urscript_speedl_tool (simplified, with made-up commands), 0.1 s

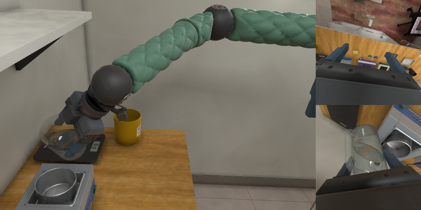R -219 371 514, -62 77 12, 47 49 -73, 85. L 219 144 227, 0 100 0, -1 0 -100, 110. Camera 576, 2 46 89, 100 -5 0

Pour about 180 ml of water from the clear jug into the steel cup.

right: speedl(in_tool([0.027, 0.024, 0.044, 0.38, 0.28, -0.39]), a=5)
right: rq_move(81)
left: speedl(in_tool([-0.001, -0.001, 0.000, 0.00, 0.00, 0.00]), a=5)
left: rq_move(0)
